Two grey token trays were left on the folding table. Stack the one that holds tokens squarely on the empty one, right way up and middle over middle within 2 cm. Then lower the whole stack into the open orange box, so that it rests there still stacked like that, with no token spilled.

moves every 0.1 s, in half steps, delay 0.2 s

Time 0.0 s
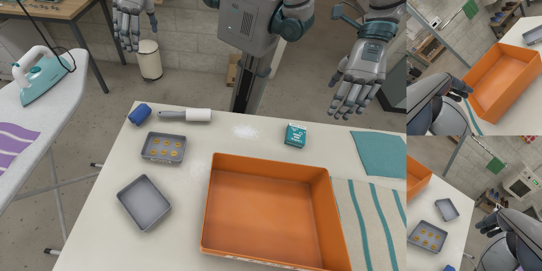C555 R464570380500600501465501406093t515490622i521603619m504605623r487605619l472601598e483526489 L585582337500600499535500594093t515510622i521397619m504395623r487394619l472398598e570517438

hold
Rt500498500i500502499
Rt500491498i500510495m500506497r500503499
Rt499482493i500522486m500513492r500506497l499506496
Rt500478488i500523483m500520487r500519488l499511492
Rt501482487i500517485m500519486r500522483l498517485
Rt499490489i500507491m500511490r500521483l498515484
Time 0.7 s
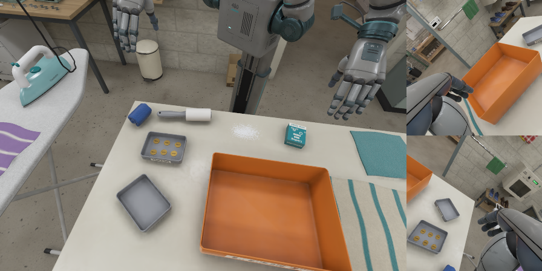C555 R464570380500600501465501406093t514473616i521623608m504617616r487613616l471607595e483526489 L585582337500600499535500594093t515510622i521397619m504395623r487394619l472398598e570517438

Rt500495493i500503496m500508492r500509491
Rr500504496
Rt501500499i500499501m500501499r500498501
R501512494t500508507i500488511m500489510r500489510l501496505
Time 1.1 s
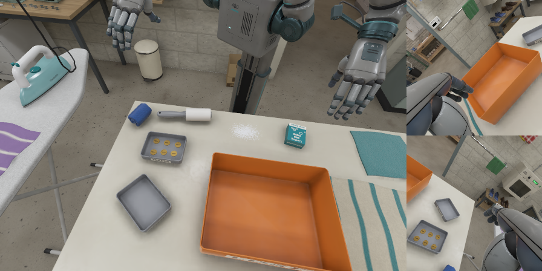C555 R464570380500600501465501406093t515463605i521630599m504631604r487632600l469622580e483526489 L585582337500600499535500593093t515510622i521397619m504395623r487394619l472398598e570517438

R502528484500498500500t500511509
R506552471500494500500t500506506i500498501m500499500r500495504
R508574459500494500500t501513506i500495501m500497500r500497502l501496505
R507588453500494500500t501500500i500498501m500497501r500498501
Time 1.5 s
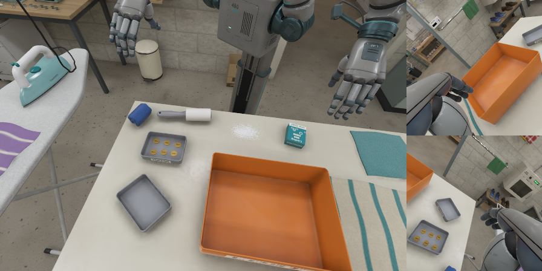C555 R464577377500600501467501406093t515472613i521621608m504623612r487622609l470618584e483528486 L585582337500600499535500594093t515510622i521397619m504395623r487394619l472398598e570517438

R510592449498492500500t500501501m500496504
R510594447498492500500i500499502m500498503l501499501
R508594449498492500500t500508505i500498501m500499500
R510594449500492500500t500499500i500500501m500499500e490554444
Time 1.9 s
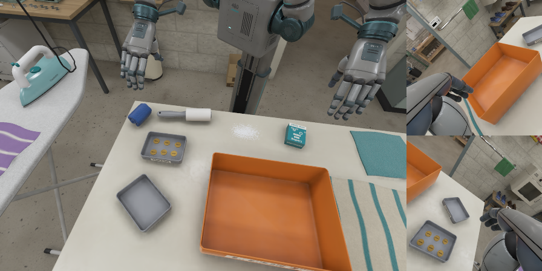C555 R466596366500600501473501404093t515474614i521619609m504620613r487621610l471615588e481535475 L585582337500600499535500594093t515510622i521397619m504395623r487394619l472398598e570517438

R510594447500492502500t500503501i500498501m500498501e492562446
R510596447498492502500t500507503i500495502m500496502e498566445
R510598449498492500500t499498498i500500499m500501500
R507592453498494500500i500502499
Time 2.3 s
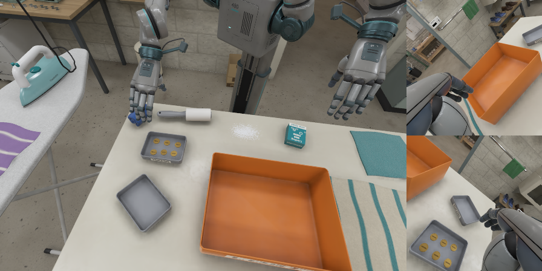C555 R469617354500600501479501402093t515479617i521616611m504618614r487620610l471615588e480548462 L585583337500600499535500594093t515510622i521397619m504395623r487394619l472398598e570517438

R507590454498494502500
R505574464498494502500m500501500
R504556474t500497499
R500530486
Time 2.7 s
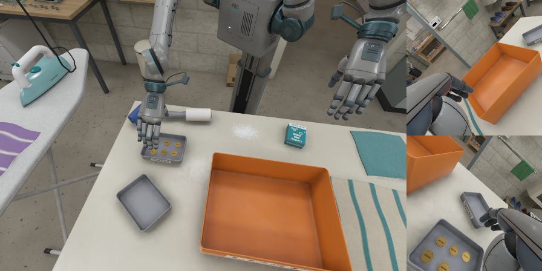C555 R470634346500600501484501401093t515477616i521618610m504620613r487620610l471615588e481561454 L585582337500600499535500594093t515510622i521397619m504395623r487394619l472398598e570517438

R501512496
hold
hold
R500502500 L496502499t500499500i500501500m500501500r500501500l500501500
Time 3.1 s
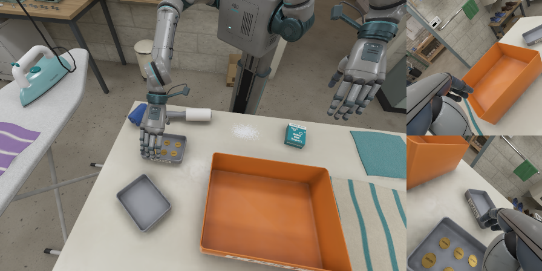C555 R471640343500600500484500401093t515474615i521618610m504620613r487620610l471615588e482569450 L585582337500600499535500593093t515510622i521397619m504395623r487394619l472398598e570517438

R502516498500498500500 L481506491500502500500t500488500i500511503m500512500r500512500l500508504
R506530499 L462510484500506500500
R506540499 L435518474498510502500t500489500i500508502m500511500r500511500
R502542498 L416524465498512502500t500488500i500509502m500511500r500510500l500505502e481508475
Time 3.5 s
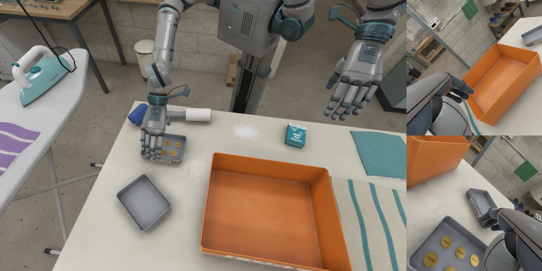C555 R471644343500600500485500401093t515474615i521618610m504620613r487620610l471615588e483571450 L581584336500600500538500593082t515501622i521405621m504404623r488404620l472404601e569517437

R502540498 L407526462498514500500t500489500i500519501m500512500r500511500l500506502e476512468
R500532500t500505502i500496504m500495504r500495504l500495504 L403528459498514502500t500491500i500517501m500512500r500511500e479512465
R500520502t500506502i500496503 L401528459495514503500t500494500i500510500m500512500r500511500l500504502e479514463
Ri500494504m500494504r500495504l500496504 L403528461496516501500t500495500i500506500m500507500r500511500l500503501e478516460
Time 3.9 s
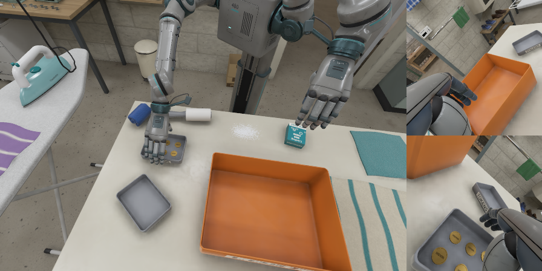C555 R472651343500600500485500401093t515474615i521618610m504620614r487620610l471615588e483575449 L563588329500600498546501589057t515490622i521419623m504416623r488415620l472410604e566519433

R500500500t500504501i500493504m500494503r500494504l500495504 L405526462498516502500t500495500m500506500r500505500l501505502e478520458
Rt500503501m500494503r500493504l500495504 L403526459497514504500t500494500m500504500r500504500l501508502e476524454
Rt500503502i500495503m500495503r500492504l500495503 L403528459497514504500t500499500m500501500l500508502e476528454
Rt500503502i500501500m500496503r500495502l500495503 L403528459496514501500t500497499i500504499m500503499l500509502e477532452
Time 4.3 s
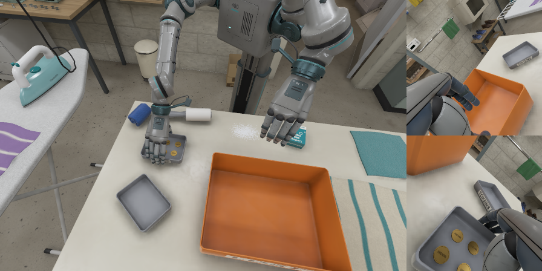C555 R472653343500600500485500401093t515481617i521610615m504611619r488612616l471607595e483576448 L539595319498600497557504582040t515482622i521428623m504427623r488425620l473417606e559524421

Rt500498499i500502499m500496503r500499500l500496503 L401528459496514501500t500499500i500500499m500501500l500502500e475536452
Rm500495502l500496503 L403526459497514504500t500497500i500501500m500501500l500504501e473542450
Rm500494501 L412524463497514504500t501491498i500503499m500502499l500502500
Rt500501500i500497501m500499500r500501500l501498501 L426522469498512502500t500496499i500499500m500501500
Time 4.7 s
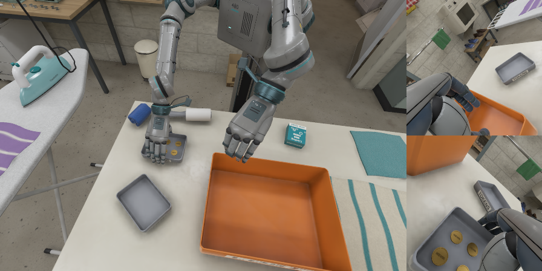C555 R472653343500600500485500401093t515480617i521611615m504606623r487610617l471602598e483576448 L517602311496600496565505576036t515480622i521429623m504428623r488427620l473423607e553532410

Rt500511504i500493503m500498501r501500500 L456512481498506502500t500499500m500499500
Rt500519506i500489504m500496501r500498501 L487502494498502502500
Rt500523505i500488503m500493501r500496502
Rt500520504i500488504m500491501 L502498500
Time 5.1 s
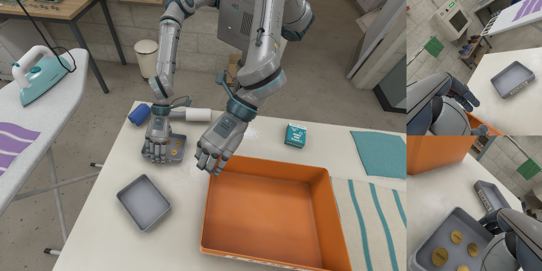C555 R472653343500600500485500401093t516484619i521609616m504606623r488610617l472600599e483576448 L507605307495600496569506572033t515476622i521429623m504428623r488427620l473425608e551538404

R500500500t499519503r500495502
R500486498t498518503m500490502r500493503
R500470498t497518503 L496502499
R498450502 L482508501
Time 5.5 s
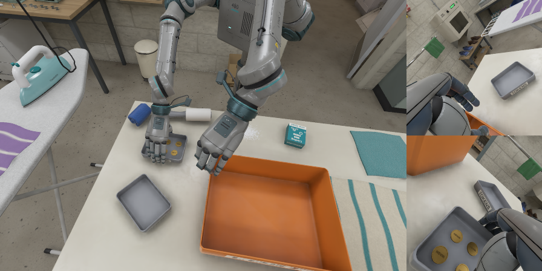C555 R472652343500600501485501401093t517485620i521608616m504606623r488610618l472600599e483575449 L507605307495600495569507572034t515477622i521428623m504428623r488427620l473425608e551538404

R493442507 L463518503498502500500
R473448520t495518502m501490501r501492503 L439530503498502502500
R452464535 L421540503498502502500
R434476549 L411544503498504502500
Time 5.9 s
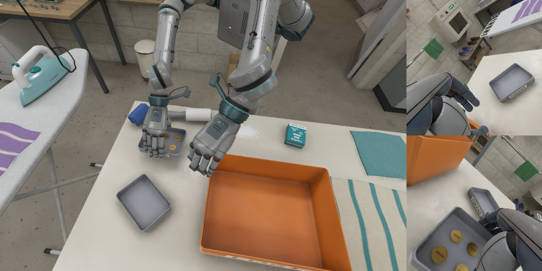C555 R470641345500600500485500401093t517485620i521608617m504606623r487610618l472600599e481567452 L499608307494600495570508571034t515477622i521428623m504428623r488427620l473425608e547541404

R429486556t494517502r501491503e446476551 L413544503
R424486562e444484552 L413546503498502502500
R424486562e449488555 L417550504498504502500
R425488560 L431554504
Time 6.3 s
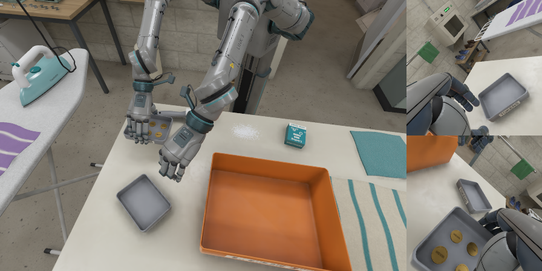C555 R454637357500600500485500401093t517485620i521608617m504606623r488609618l472600599e470561462 L480618308494600494571509569034t515477622i521428623m504428623r488427620l473425608e540554400

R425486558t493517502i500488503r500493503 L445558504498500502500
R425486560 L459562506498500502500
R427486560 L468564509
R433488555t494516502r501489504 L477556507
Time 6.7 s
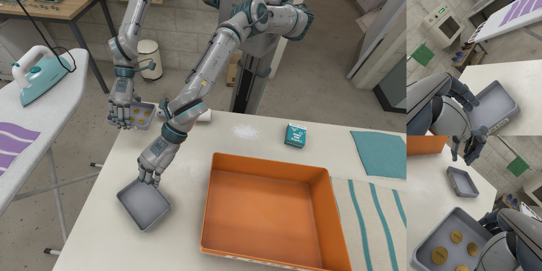C555 R438634370500600500485500401093t515485620i521608616m504606623r488611617l472600599e461560474 L467631309493600493572510568034t515477622i521428623m504428623r488427620l473425608e536567397

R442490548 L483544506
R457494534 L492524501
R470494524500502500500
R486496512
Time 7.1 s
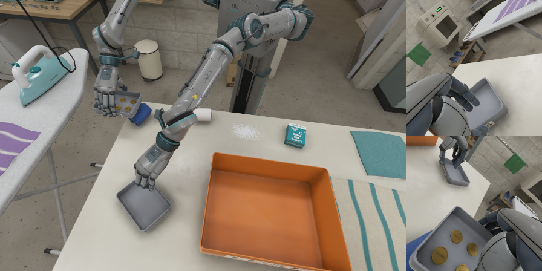C555 R425632380500600500485500401093t515485620i521607616m504605623r488610618l472600599e456561483 L463641311493600493572510568034t515477622i521428623m504428623r488427620l473425608e536575396

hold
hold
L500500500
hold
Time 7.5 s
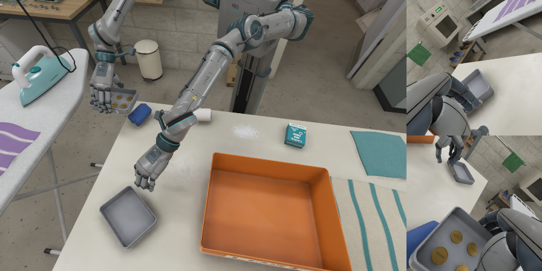C555 R423631382500600500485500401093t515485620i521607616m504605623r488610618l472600599e455561484 L463641310493599493572510568034t515477622i521428623m504428623r488427620l473425608e536575396

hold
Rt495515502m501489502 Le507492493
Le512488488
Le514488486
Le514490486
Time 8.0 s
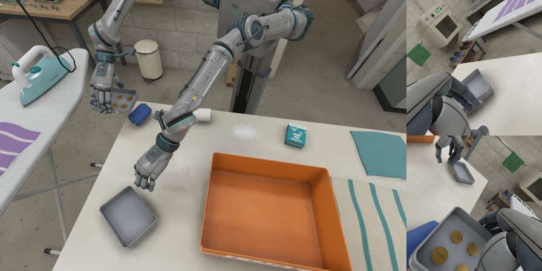C555 R423631382500600500485500401093t515485620i521607617m504605623r488610618l472600599e455561484 L463641310493599493572510568034t515477622i521428623m504428623r488427620l473425608e537573394

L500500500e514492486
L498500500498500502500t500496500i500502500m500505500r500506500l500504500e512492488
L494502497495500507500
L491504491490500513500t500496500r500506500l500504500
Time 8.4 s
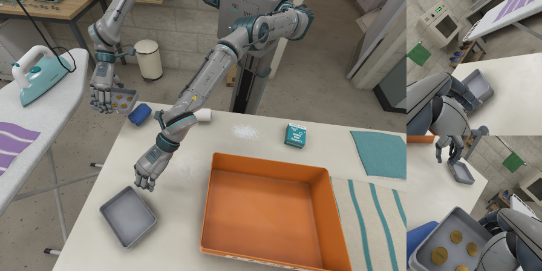C555 R423631382500600500485500401093t515485620i521607617m504605623r488610618l472600599e455561484 L463641310493599493572510569034t515477622i521428623m504428623r488427620l473425608e539572392

L486504486483502518500t500496500i500502500m500504500l500504500
L482506483479502521500
L483508481476500523500i500502500
L480512483476500523500i500502500
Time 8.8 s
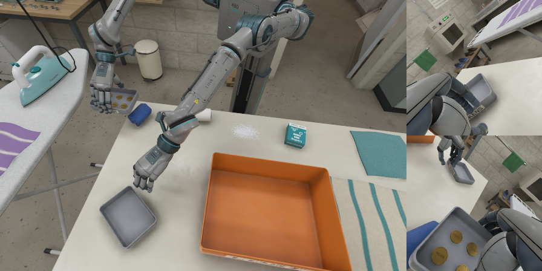C555 R423631382500600500485500401093t515485620i521607617m504605623r488610618l472600599e455561484 L460641308482597483571525566024t516472622i521431623m504434623r488434620l473431608e542571389

L478512483478500523500i500502500
L481512477483500520500i500502500
L483518475488500514500t500498499i500498500
Rt496514501 L486522482493500509500t500493498i500501500m500502499
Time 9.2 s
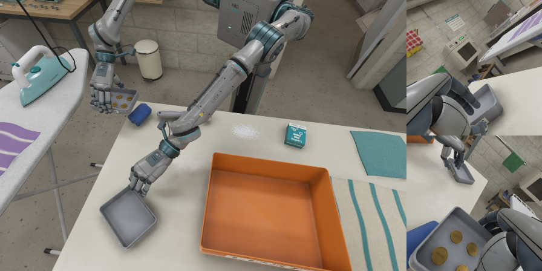C555 R423631382500600500485500401093t515485620i521607617m504605623r488610618l472600599e455561484 L455643303466589468564546561021t516470622i521433623m504435623r488434620l473432608e550579381

L493514491t499500500i500499500m500499500
Lt500497500i500501500m500501500
Lt501494498i500504499m500502499
Lt501491497i500505499m500503499
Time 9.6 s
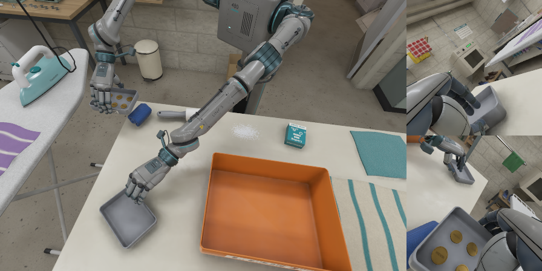C555 R423632382500600500485500401093t516485620i521607617m504605623r488610618l472600599e455561484 L453647300462585464562552559018t515467621i521433623m504435622r488434620l473432608e550588381

L500502502t499501501i500501500m500502500r500504500l500504500
L498510500i500499501m500501501
L500516500i500499501
L500520502t500502501i500501500
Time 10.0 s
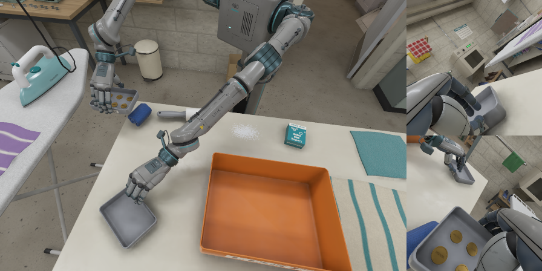C555 R423631382500600500485500401093t516485620i521607617m504605623r488610618l472600599e455561484 L453647300462585464562553559011t516463620i521436622m504438622r488436620l473434608e550589381

L499516504i500499500
L498508512505500497500t501494498i500502499m500501499
L499502520509498491500t500499500i500500501m500499500
L502500531514496486500t500496499i500501500m500501500
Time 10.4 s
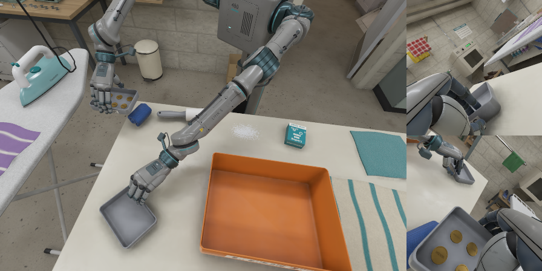C555 R423631382500600500485500401093t516485620i521607617m504605623r488610618l472600599e455561484 L453651300462585464562552559014t515466622i521436623m504438623r488438620l473436608e549590381

Ri500488504m500488502 L506496525512494486500t501493498i500503500m500502500
L509492509505494491500t501490496i500505499m500504499
Lt500505501i500501500m500499500
L502500500t499509503
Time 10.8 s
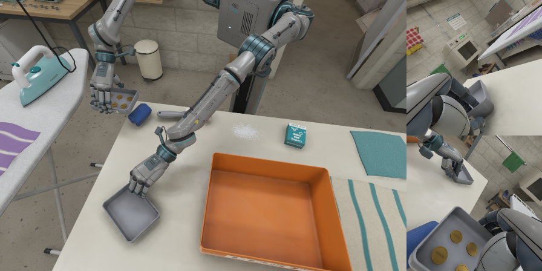C555 R423631382500600500485500401093t516485620i521607617m504605623r488609618l472600599e455561484 L453651306471591471564541564006t516460620i521438623m504440622r488438620l473436608e542581387

Lt499510503m500498501e505500495
Lt499504501
Lt500501500e509500493
Le514502488
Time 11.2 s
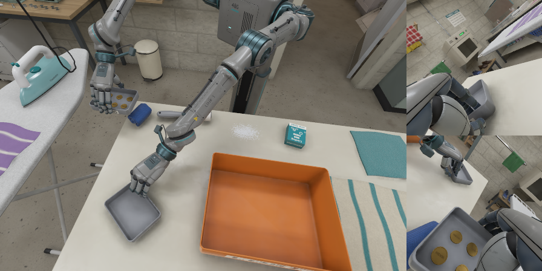C555 R423632382500600500485500401093t516485620i521607617m504605623r488609618l472600599e455561484 L454650306471591471564541565013t515467622i521438623m504438623r488438620l473436608e543581387

Le516506484
Le521508483
L498500502e516510484
Le518512485
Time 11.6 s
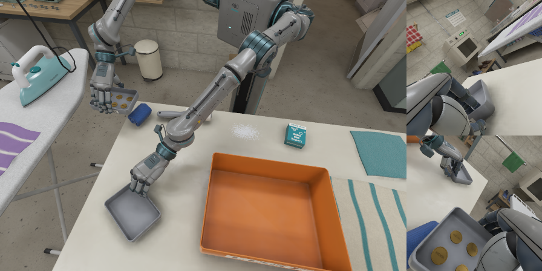C555 R423632382500600500485500401093t516485620i521607617m504605623r488609618l472600599e455561484 L454651306472591471564541565014t515467622i521438623m504438623r488438620l473436608e546582384

Lt500499500i500501500m500502500r500502500l500501500e521516483
L503498508507498495500t500495500i500505499m500506500r500506500l500505500
L504498529516494486500r500506500e500482498
Rt494514501r501489504 L502496545521494479500t500496500i500505499m500506500r500507499l500506500e502478502
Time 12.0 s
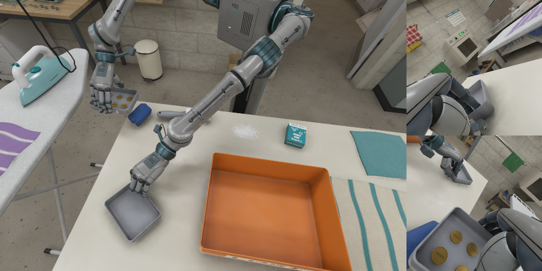C555 R423632382500600500485500401093t516485620i521607617m504605623r488609618l472600599e455561484 L454651306472592471564540566012t515466622i521439623m504439623r488439620l473437608e549584381

L505498551526494475500t500496500i500505499m500506500r500506499l500506499
L502498553526494475500t500496500i500505499
L503498549526492477500t500499500i500501500m500501500r500505500l500505499
L504500553521492483500t501491496i500503499m500502498
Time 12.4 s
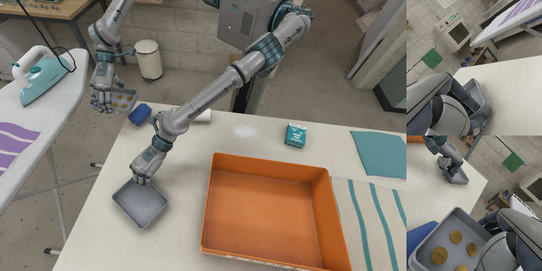C555 R423631382500600500485500401093t516484620i521607617m504605623r488609618l472600599e455561484 L455650316488598487565518574001t515462622i521445621m504447623r487447619l473445607e548580382

L507500564514492490500t502483492i499507498m500504497
L512498570507490495500t503478489i499511496m500506497r501503499
L514498573503488496500t502480490i499512496r501504498
L511500574500488498500i499513495m501507497l500502500
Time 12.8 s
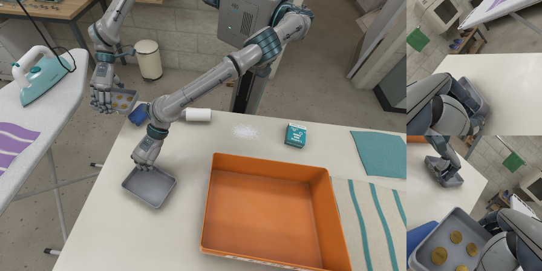C555 R423632382500600500485500401093t516484620i521607617m504605623r488609618l472600599e455561484 L457650330499600500561501579000t516460621i521445621m504447623r487450620l473448606e548572383

L510500572500490500500r500503499
L512500572500490500500m501506497r500502499
L510500568500490498500
L509498560500490498500e488468529
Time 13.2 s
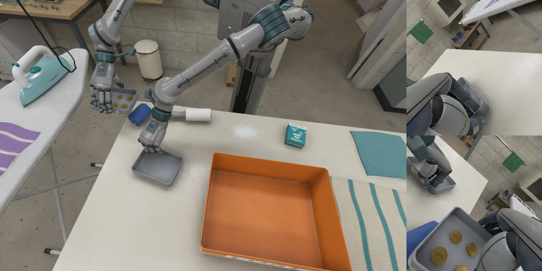C555 R423631382500600500485500401093t516484620i521607617m504605623r488609618l472600599e455561484 L459650344499600500555501584000t516459621i521446621m504448623r488451619l473450606e548563386

L505498545e490474525
L504500527502496500500
hold
hold
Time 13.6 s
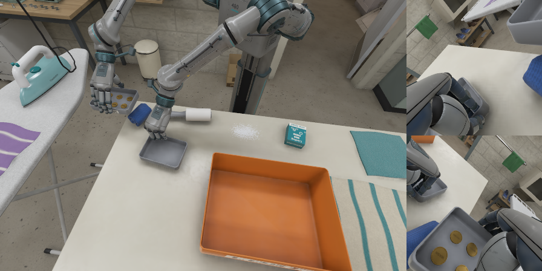C555 R423631382500600500485500401093t516484620i521607617m504605623r488609618l472600599e455561484 L461650357500600499549501587000t516459621i520446621m504448623r487451619l473450606e547555392

hold
hold
L498500502500504498500
L493500503500510500500
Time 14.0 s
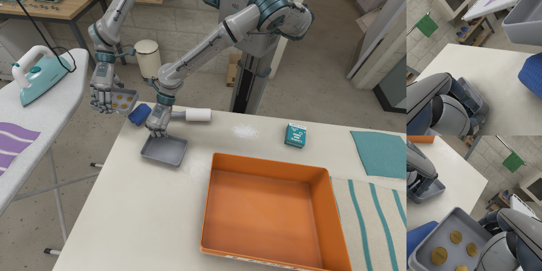C555 R423631382500600500485500401093t516484620i521607617m504605623r488609618l472600599e455561484 L461650358499600500548500588000t516459621i520446621m504448623r487451619l473450606e547555392

L492498503500516500500
L492500503500520500500
L489500504500522500500t501481491m500505498
L489500504500522500500
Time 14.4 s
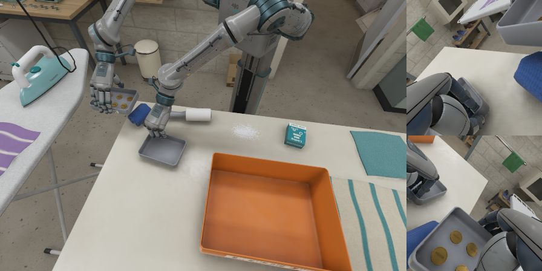C555 R423631382500600500485500401093t516484620i521607617m504605623r488609618l472600599e455561484 L460650358500600500556500583000t516459621i520446621m504448623r487451619l473450606e548556391

L492500503500516500500
L494500501500512500500
hold
Rt493515502i501489503m501488501
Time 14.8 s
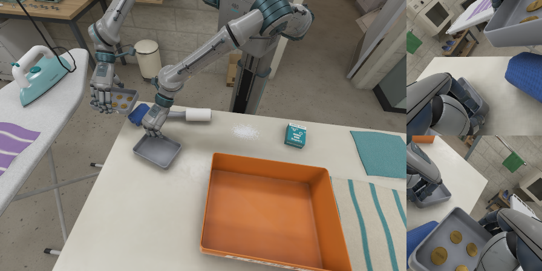C555 R423631382500600500485500401093t516484620i521607617m504605623r488609618l472600599e455561484 L458650359500600500567500574000t516459621i520446621m504448623r487451619l473450606e549557389

hold
hold
Lt500490496i500506498m500503499r500501500
Lt500499500i500499500m500500499r500501500
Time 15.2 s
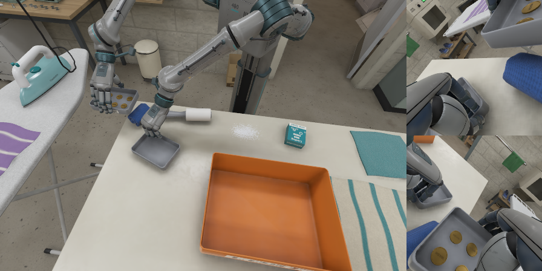C555 R423631382500600500485500401093t516484620i522606617m505604623r488609618l472600599e455561484 L458650359500600500568500573000t516459621i520446621m504448623r487451619l473450606e549557389

Lt500502500i500498501m500498500r500497500l500498501
Lt500504500i500496501m500496500r500496500l500496501
Lt500510500i500490502m500489500r500486500l500487502
Lt500515500i500486501m500486500r500484500l499483502
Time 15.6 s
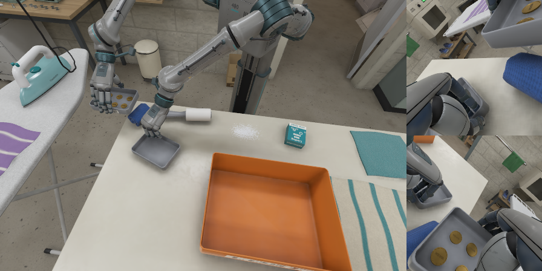C555 R423631382500600500485500401093t515484620i522606617m505604623r488609618l472600599e455561484 L458650359500600500568500573003t516462622i521443622m504446623r487449619l473448607e549557389

Lt500511500i500490500r501488500l500486501
Rt495516502i500490503m500490502r501489504 Li500495500m500492500r500492500
Lr500494500l500495500
Lr500496500l500496500
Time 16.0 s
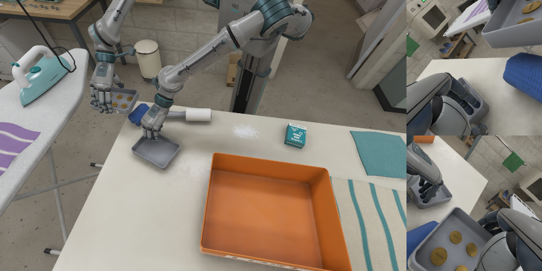C555 R423631382500600500485500401093t515484620i522606617m505604623r488609618l472600599e455561484 L458650359500600500568500573028t515475622i521431623m504433623r488434619l473432608e549557389

hold
Rm500488501
hold
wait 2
L500498502
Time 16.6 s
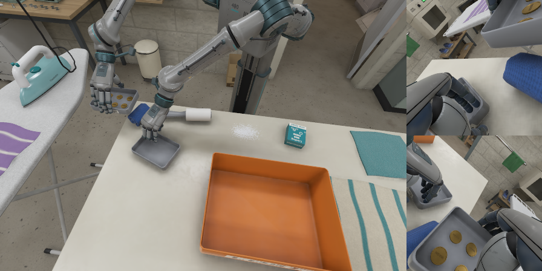C555 R423631382500600500485500401093t516484620i522607617m505604624r489608618l472600599e455561484 L458650359500600500568500573031t515475622i521430623m504430623r488430619l473428608e549557389

L500488502
L500470500
L503448496500498500500
L507430493502494500500
L516432486504484501500
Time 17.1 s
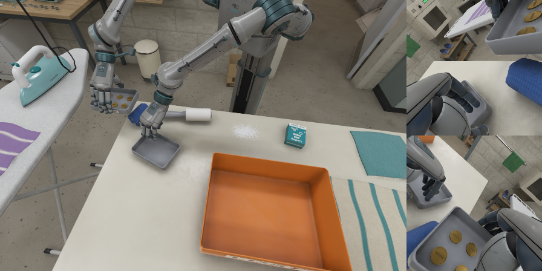C555 R423632382500600500485500401093t516484620i522607617m505604624r489608618l472600599e455561484 L458644359500600500568500574031t515475622i521430623m504430623r488430619l473428608e551554389

L526450475504472501500
L531466468506466501500
L531474466506464501500
L531474466506464501500
